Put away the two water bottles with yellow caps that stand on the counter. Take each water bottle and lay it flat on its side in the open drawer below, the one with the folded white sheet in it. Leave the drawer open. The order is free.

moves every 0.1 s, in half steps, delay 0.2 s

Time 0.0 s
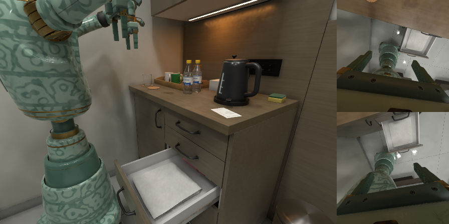C518 R450479428500600500552500415110e476445364 L447484494500600500553500415110e394436542

hold
R514506510502500499500
R535518529505498495500
R554526544511494491500
R564530552517490484500
R568532555523488477500 L498498499
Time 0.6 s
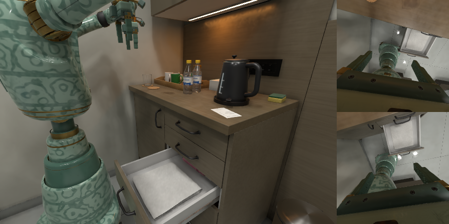C518 R455482432502600502553501415110e476447364 L447484494500600500553500415110e394436542

R568532555526486476500
R567530557527486477500
R569530557528486475496
R567530557526486474500
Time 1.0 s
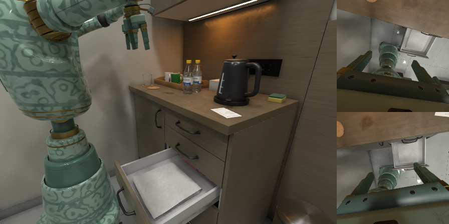C518 R468488442514598517560505421110e478452365 L447484494500600500553500415110e394436542

R565528556526486476497
R566528554527486477500
R568530555528486475500
R566530554528486475500
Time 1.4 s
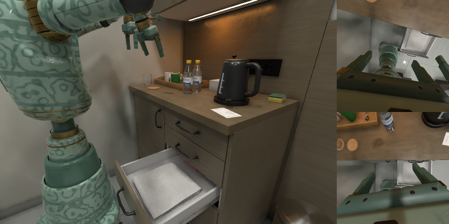C518 R485496456529587539571508430104e479459364 L447484494500600500553500415110e394436542

R564528554527486477495
R564528554527486477500
R563528555527486477500
R564526554527488477500
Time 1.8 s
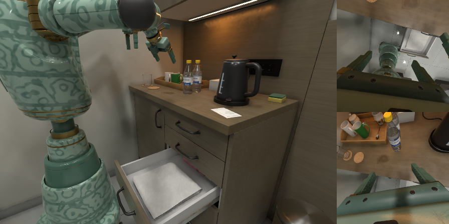C518 R499503467538572558579507439099e479469363 L447484494500600500553500415110e394436542

R564526552528488475497
R562528551526488476500
R559528550523488479500
R552526544517492484500
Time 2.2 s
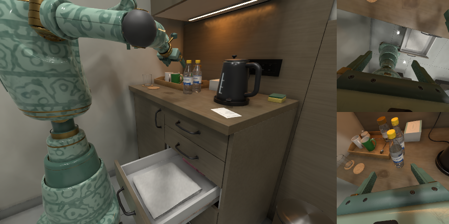C518 R513510479542552574586504449096e479479366 L447484494500600500553500415110e394436542

R544524535511496491500
R527514522505498495500
R510504509
hold
